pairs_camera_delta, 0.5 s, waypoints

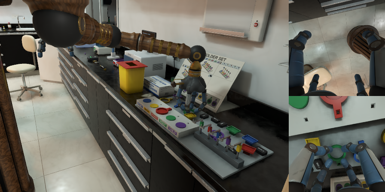R 235 65 1079, -3 92 39, 43 -34 84, 42, tips 0 -30 178, 33 -1 178, 0 32 178, -32 0 178. L -494 -253 1179, -4 92 39, 89 20 -40, 195, tips 0 110 179, 110 0 179, 0 -110 179, -110 0 179. Base. Camera 506, 4 -92 -39

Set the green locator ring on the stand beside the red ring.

R: position x=-18 y=-28 z=-35 rotation rx=-0.4 ry=-0.4 rz=-0.4 grip=-15 thumb thumb_x=+0 thumb_y=+9 thumb_z=-4 index index_x=-17 index_y=+1 index_z=-7 middle middle_x=+0 middle_y=-16 middle_z=-7 ring ring_x=+16 ring_y=+0 ring_z=-7 | L: position x=+0 y=+0 z=+0 rotation rx=+0.1 ry=+0.0 rz=+0.0 | base forward=+0 left=+0 turn_left=+0.0
